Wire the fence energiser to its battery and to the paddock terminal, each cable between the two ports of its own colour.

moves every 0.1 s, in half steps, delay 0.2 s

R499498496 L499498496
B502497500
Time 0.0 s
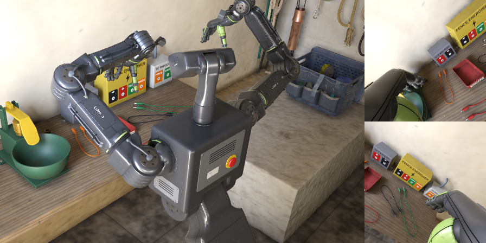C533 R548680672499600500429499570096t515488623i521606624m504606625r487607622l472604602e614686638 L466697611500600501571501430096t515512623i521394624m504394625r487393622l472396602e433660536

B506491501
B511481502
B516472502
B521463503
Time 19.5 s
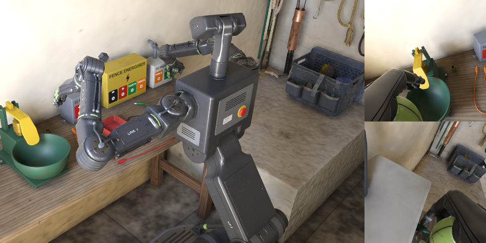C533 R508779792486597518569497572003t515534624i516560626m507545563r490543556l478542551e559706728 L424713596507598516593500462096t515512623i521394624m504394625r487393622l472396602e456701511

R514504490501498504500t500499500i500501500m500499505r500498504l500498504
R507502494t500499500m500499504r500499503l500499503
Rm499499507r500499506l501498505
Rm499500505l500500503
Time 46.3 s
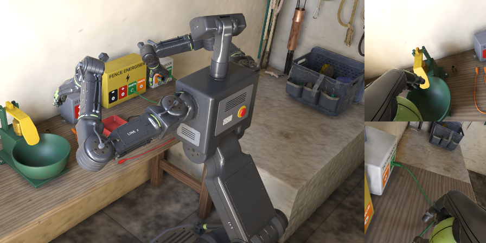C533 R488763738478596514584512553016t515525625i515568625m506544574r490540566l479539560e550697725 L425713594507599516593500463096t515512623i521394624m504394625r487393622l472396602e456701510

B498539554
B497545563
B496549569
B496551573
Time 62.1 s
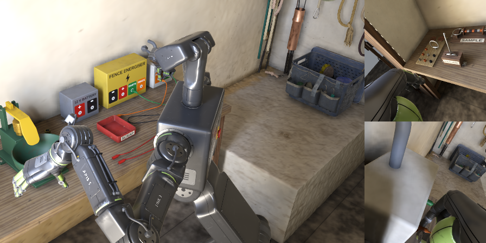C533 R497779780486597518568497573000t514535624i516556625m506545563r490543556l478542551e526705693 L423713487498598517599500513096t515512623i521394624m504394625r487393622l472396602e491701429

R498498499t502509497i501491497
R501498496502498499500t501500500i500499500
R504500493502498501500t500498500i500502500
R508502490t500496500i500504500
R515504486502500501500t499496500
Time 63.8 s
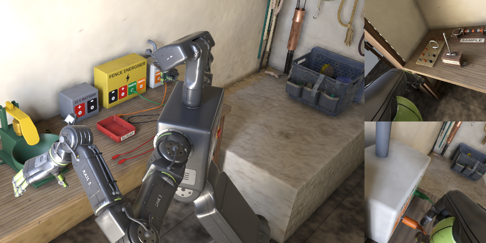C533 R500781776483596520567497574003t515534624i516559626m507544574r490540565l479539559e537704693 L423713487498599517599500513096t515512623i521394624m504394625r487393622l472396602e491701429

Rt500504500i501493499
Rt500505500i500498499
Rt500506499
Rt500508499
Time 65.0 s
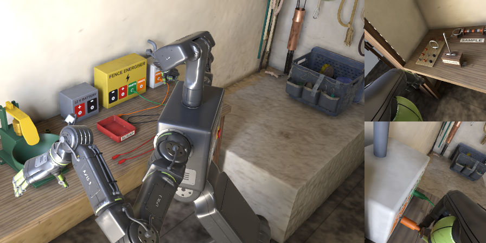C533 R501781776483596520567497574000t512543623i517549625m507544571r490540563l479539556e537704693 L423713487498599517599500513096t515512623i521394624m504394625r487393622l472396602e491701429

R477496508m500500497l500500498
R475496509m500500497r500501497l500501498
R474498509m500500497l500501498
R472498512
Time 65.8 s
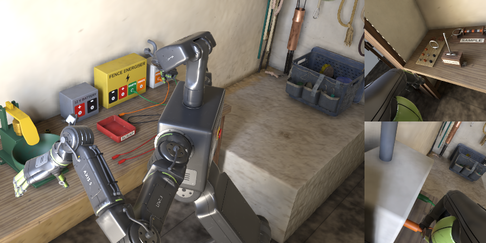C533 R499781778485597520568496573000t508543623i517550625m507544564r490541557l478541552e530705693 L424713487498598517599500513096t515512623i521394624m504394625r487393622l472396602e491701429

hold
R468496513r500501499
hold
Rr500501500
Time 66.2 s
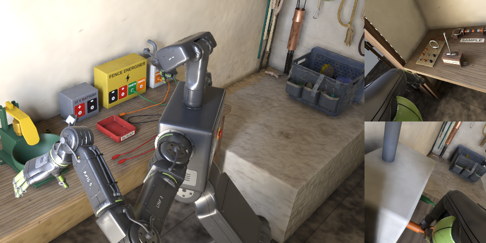C533 R499781779485597520568495573000t504545622i517549625m507545563r490542556l478542551e528705693 L424713487498598517599500513096t515512623i521394624m504394625r487393622l472396602e491701429

Rt514528486i507468481
R473496507t513518492i504479489m500499502r500499502l500499501
R480494503501498504500t511498500i500501498m500499506r500498506l501498505e508504500
R489490499501498502500t510483502i498516500m500497508l500499506e524500498
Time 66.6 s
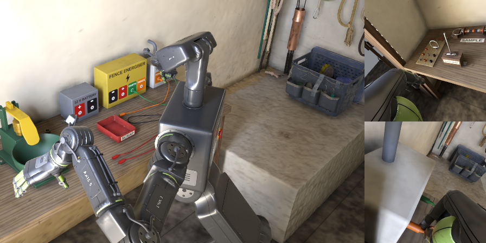C533 R499781779486597520568495573000t504545622i517550625m507545563r490543556l478542551e528705693 L424713487498598517599500513096t515512623i521394624m504394625r487393622l472396602e491701429

R500484492t510480503i498519500m500499508l501498507
R502474479500492500500t513480503i498518500r500500502
R497464466500486500500t514486502i499507501m500501503r500500502
R488466449500474500500t504497501i500500501r500500502l500500501
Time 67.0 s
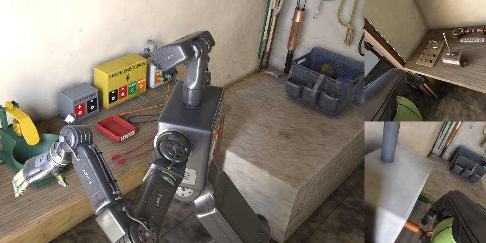C533 R499779778485597520567495574010t510529624i515565625m507542572r490541562l479539558e533705693 L423713488498599517599500513096t515512623i521394624m504394625r487393622l472396602e491701429

R472472437498462501500t499503500r500500502
R460476428498454501500r500500502
R450482423498448501500t498503500
R447488419498446501500
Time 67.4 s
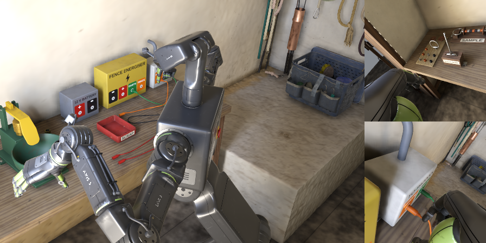C533 R495773766481597516549495587017t517524625i515568626m507543574r490541564l478539560e547704692 L423713487498598517599500513096t515512623i521394624m504394625r487393622l472396602e492701429

R447494419496446501500
R447496419496446499500e530506488
R447498419496444499500
R447500419498444501500
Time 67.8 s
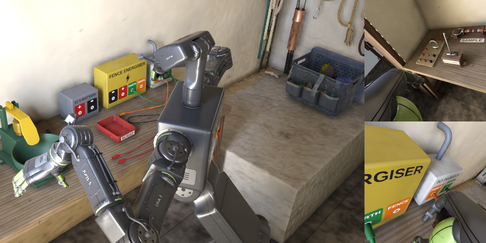C533 R484771749477597506511496599015t515526625i515568626m507543574r490541565l479539560e558704688 L423713487498599517599500513096t515512623i521394624m504394625r487393622l472396602e491701429

R447502421498446501500
R447504421496448499500
R447508421496446499500
R448514423498448499500
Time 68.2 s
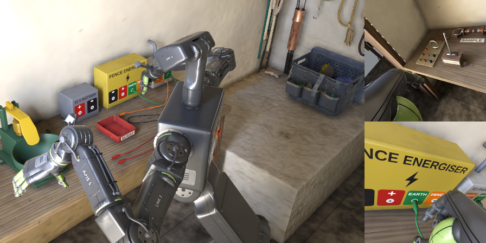C533 R473771731478597496470497595015t515526625i515568626m507543574r490541565l479539560e561704687 L423713487498598517599500513096t515512623i521394624m504394625r487393622l472396602e491701429

R451520426498450499500
R458524439498460501500
R469528455500472500500
R482526472500484500500
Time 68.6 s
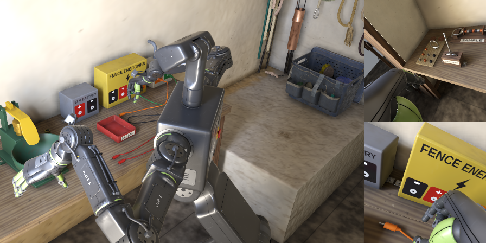C533 R462775715483598486437500577015t515526625i515568626m507543574r490541565l479539560e558703688 L423713487498598517599500513096t515512623i521394624m504394625r487393622l472396602e491701429

R491520488
R497510497
R499502498500500500500
hold
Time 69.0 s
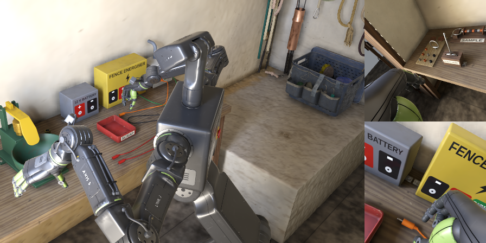C533 R458780710484598485429499571015t515526625i515568626m507543574r490541565l479539560e553703690 L423713487498598517599500513096t515512623i521394624m504394625r487393622l472396602e491701429

hold
hold
hold
R501498502
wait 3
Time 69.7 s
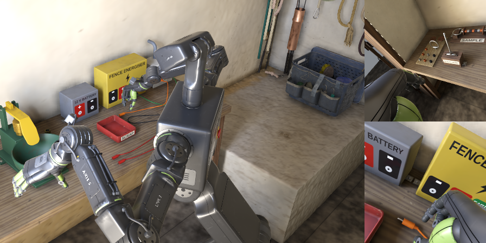C533 R458780710484598485429499570015t515526625i515568626m507543574r490541565l479539560e553703690 L423713487498598517599500513096t515512623i521394624m504394625r487393622l472396602e491701429

R493506498
R486512495
R479522493500498500500
R478528494
R482530495
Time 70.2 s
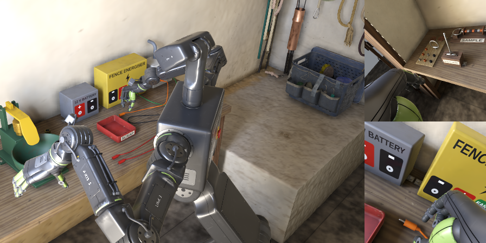C533 R456782709484598485429499570015t515526625i515568626m507543574r490541565l479539560e551703691 L423713487498598517599500513096t515512623i521394624m504394625r487393622l472396602e491701429

R489528497
R496520499
R500510500
R502504499
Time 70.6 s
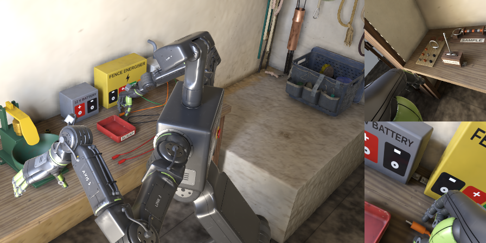C533 R453789708484598485428500570015t515526625i515568626m507543574r490541565l479539560e545704692 L423713487498598517599500513096t515512623i521394624m504394625r487393622l472396602e491701429

hold
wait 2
Rt499505500i500493500
R500500500
Rt500506500i501492500
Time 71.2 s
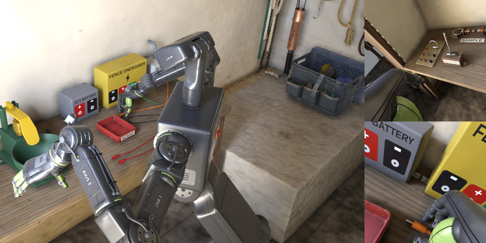C533 R453789708484597485429499570015t515526625i515568626m507543574r490541565l479539560e544705692 L423713487498598517599500513096t515512623i521394624m504394625r487393622l472396602e491701429

Rt500506500i501492500
Rt500506500i501493500
Rt500506499i501492499
Rt500503499i500496499
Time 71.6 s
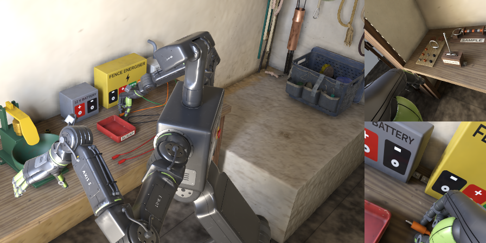C533 R453789708484598485429499570006t515531625i516560626m507543574r490541565l479539560e544705692 L423713487498598517599500513096t515512623i521394624m504394625r487393622l472396602e491701429

Rt501512496i502488496m500500499r500500499l500500499
Rt502520493i504481492m500500497r500500497l501500497
Rt502525490i504476489
Ri502476489m500500497r500500497l501501497
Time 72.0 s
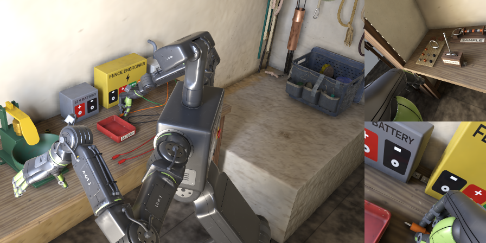C533 R453789708484598485429499570002t515533625i516556626m507543574r490541565l478539559e544705692 L423713487498598517599500513096t515512623i521394624m504394625r487393622l472396602e491701429

Rt504524491m500500497r500500497l501501497
Rt507523491m500500497
Rm500500497r500500497l500500498
hold
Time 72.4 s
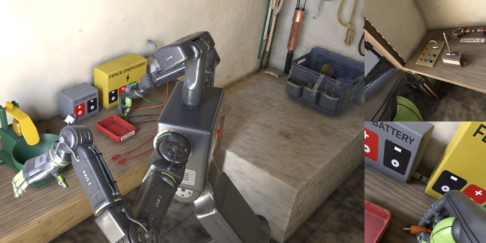C533 R453789708484598485429499570000t512535624i518555626m507543570r490541561l479540556e544705692 L423713487498598517599500513096t515512623i521394624m504394625r487393622l472396602e491701429

Rt508523491m500500497r500501497l500500498
hold
Rm500500497l500501498
hold
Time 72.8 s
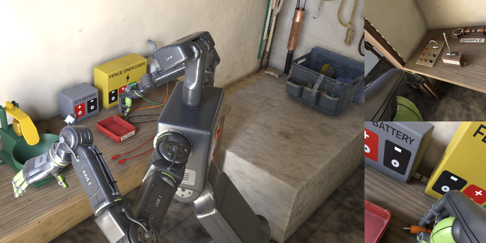C533 R453789708484598485428499570000t513535624i518555626m507543567r490541558l479540553e544705692 L423713487498598517599500513096t515512623i521394624m504394625r487393622l472396602e491701429

Rt508523491m500501498r499501499l500501499
hold
hold
R500494500
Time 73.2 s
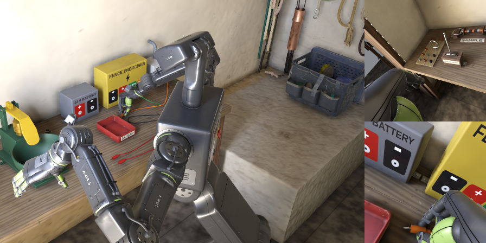C533 R453789708484598485428499570000t513535624i518555626m507544563r490542557l478541551e544705692 L423713487498598517599500513096t515512623i521394624m504394625r487393622l472396602e491701429

R502486499
R503474503500506500500
R509464510499514498500
R515456519498526499500
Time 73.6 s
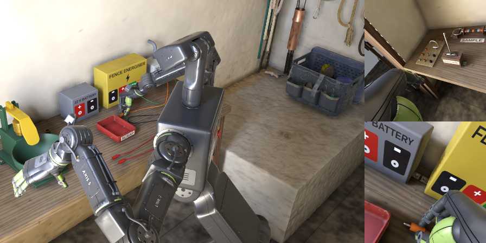C533 R453788708484598485429499570000t516534624i517555626m507544563r490542556l478541551e545704692 L423713487498598517599500513096t515512623i521394624m504394625r487393622l472396602e491701429

R523456525497538497500
R530456533497546497500
R533460537495548497500
R534468540495550497500e513504494
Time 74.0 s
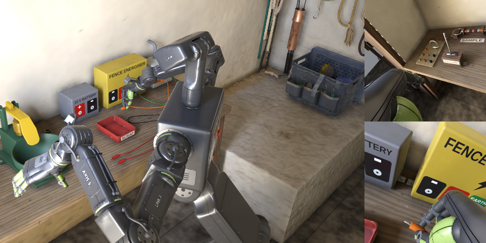C533 R457780712483598486443501582000t517534624i517555626m507544563r490542556l478541551e550703691 L423713487498598517599500513096t515512623i521394624m504394625r487393622l472396602e491701429

R534474542495552497500e507504496
R537484544495552497500e501502498
R539492545495550497500e498500499
R542498547495550497500e496502501
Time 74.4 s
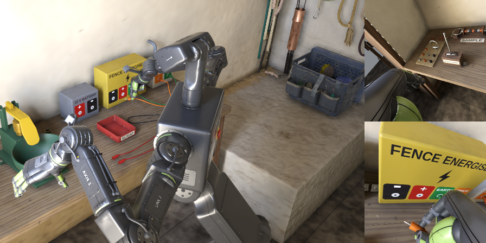C533 R464773721479597489477506597000t517534624i517555626m507544563r490542556l478541551e553704690 L423713487498598517599500513096t515512623i521394624m504394625r487393622l472396602e491702429

R542500547496552499500
R545502544496552499500
R548504539496550499500
R551508534494550502500
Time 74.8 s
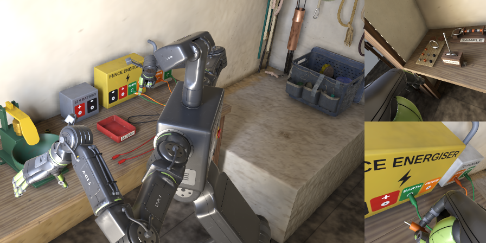C533 R473772731477597494516510598000t518534624i517555626m507544563r490542556l478541551e552704690 L423713487498599517599500513096t515512623i521394624m504394625r487393622l472396602e491701429

R552512531494550502500
R547514529496548501500
R538514527498542501500
R521516525498530501500
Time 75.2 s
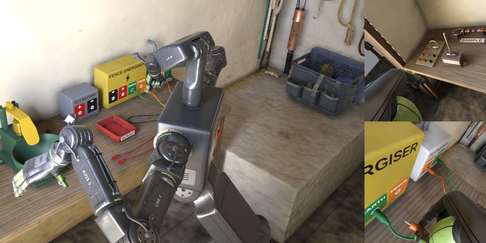C533 R484774739474597499551515585000t518534624i517555626m507544563r490542556l478541551e552704690 L423713487498598517599500513096t515512623i521394624m504394625r487393622l472396602e491701429

R504516524498518501500
R492512517500508500500
R490506509
R495502504
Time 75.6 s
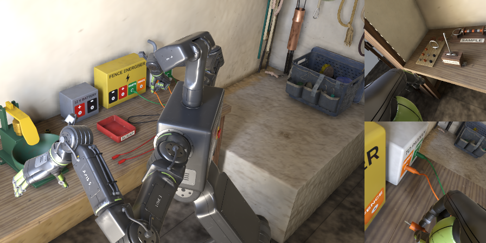C533 R489778745473596503569517570000t518534624i517555626m507544563r490542556l478541551e548704691 L423713487498598517599500513096t515512623i521394624m504394625r487393622l472396602e491701429

Rt502524491m500501500r500501499l500501500
hold
hold
hold
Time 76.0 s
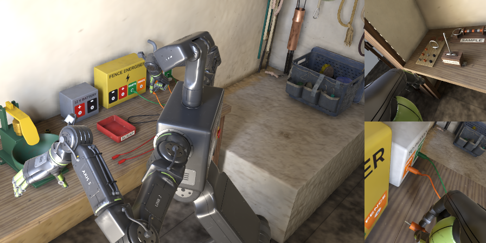C533 R488779747474596503570517569000t518534624i517555626m507545563r490542556l478541551e546704692 L423713487498599517599500513096t515512623i521394624m504394625r487393622l472396602e491701429

R495496504500498500500
R488496508
R479498514498496499500
R474498520495494497500
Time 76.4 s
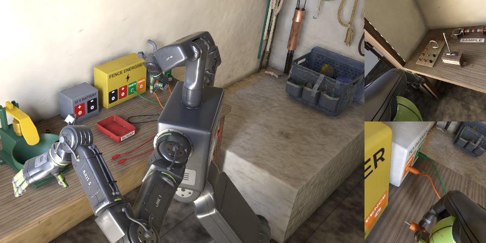C533 R488779747474596503570517570001t517535625i517555626m507545563r490543556l478542551e546704692 L423713487498598517599500513096t515512623i521394624m504394625r487393622l472396602e491701429

R471496522497494497500
R474496520497494497500
R483496513
R492496508
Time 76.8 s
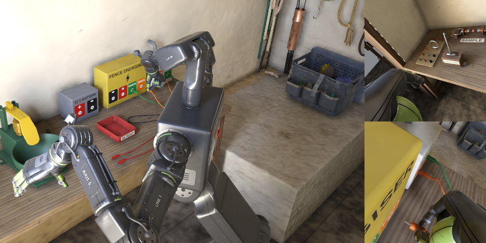C533 R482779751475597500567518572001t517535625i517555626m507545563r490543556l478542551e539704693 L423713487498599517599500513096t515512623i521394624m504394625r487393622l472396602e491701429

R497498503
hold
hold
hold
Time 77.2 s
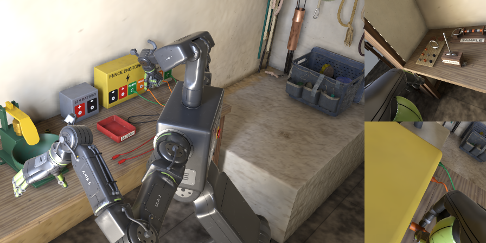C533 R480779753476597498566518573001t517535625i517555626m507545563r490543556l478542551e535704693 L423713487498599517599500513096t515512623i521394624m504394625r487393622l472396602e491701429

hold
R498496501
hold
R497496503
R493496506e488494503
R491498507e484494500
R491498505
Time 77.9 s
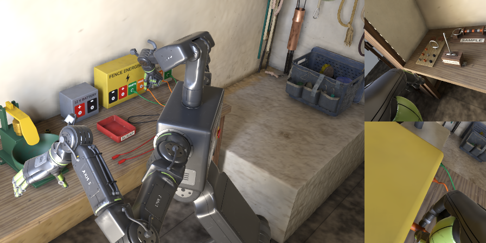C533 R479779753476597498566518573001t517535625i517555626m507545563r490543556l478542551e534704693 L423713487498599517599500513096t515512623i521394624m504394625r487393622l472396602e491701429

R493498504
R493498504
R495498504
Rt503521492i503478490
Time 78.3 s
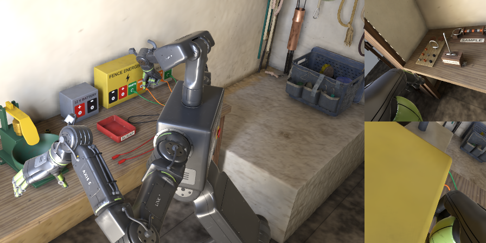C533 R478779755476597498566518573001t517535625i517555626m507545563r490543556l478542551e531703693 L423713487498599517599500513096t515512623i521394624m504394625r487393622l472396602e491701429

Rt503523491i503476489
Ri504476489
Rt504523491
hold
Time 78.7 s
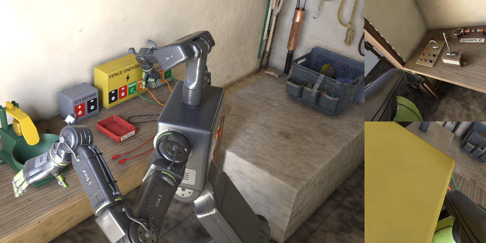C533 R477779755476597498566518573001t516535624i517555626m507545563r490543556l478542551e530704693 L423713487498598517599500513096t515512623i521394624m504394625r487393622l472396602e491701429

hold
R496498501
R495498504
R493498504
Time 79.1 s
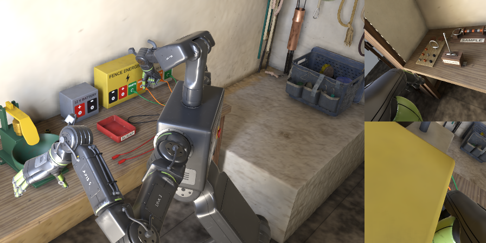C533 R477779755476597498566518573001t515535624i516555626m507545563r490543556l478542551e530704693 L423713487498598517599500513096t515512623i521394624m504394625r487393622l472396602e491701429

R491500505
R491500505
R490500503
R490498503
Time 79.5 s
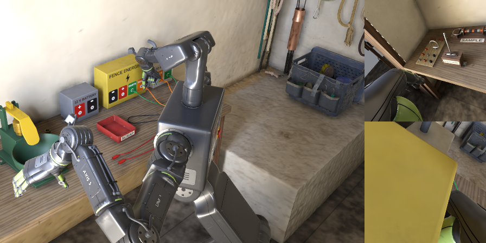C533 R477779756476597498566518573000t514535624i516555626m507545563r490543556l478542551e529704693 L423713487498598517599500513096t515512623i521394624m504394625r487393622l472396602e491701429

hold
hold
hold
R488500501
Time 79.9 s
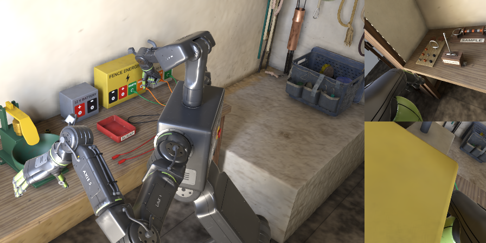C533 R477779756476597498567517573000t513535624i516555626m507545563r490543556l478542551e528704693 L423713487498598517599500513096t515512623i521394624m504394625r487393622l472396602e491701429

Rt508523491
R486498502
R484498502
hold
R488500501
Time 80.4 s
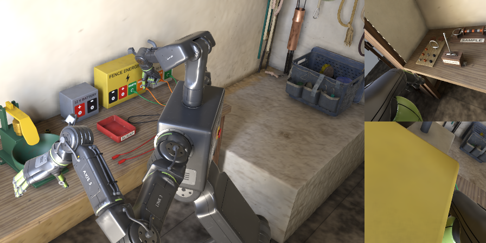C533 R477779756476597498567517573000t514535624i516555626m507545563r490543556l478542551e528704693 L423713487498598517599500513096t515512623i521394624m504394625r487393622l472396602e491701429

hold
hold
R494498500t505516494i503483493
R499498498t502505499i501495499
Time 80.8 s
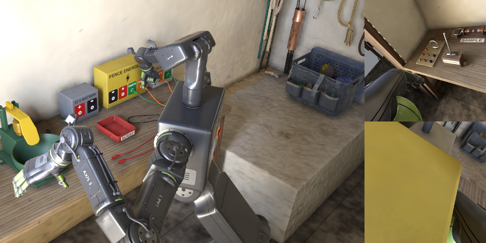C533 R476779756477597498567517573000t514535624i516555626m507545563r490543556l478542551e527704693 L423713487498598517599500513096t515512623i521394624m504394625r487393622l472396602e491701429

R503498495503500503500t500499500i500501500
R506502490505500505500t499497500i499503500
R511504487506502507500t499495500i499506499m500500501r500500501
R516506481506502507500t499494500i499507499m500501503r500499502l500500503
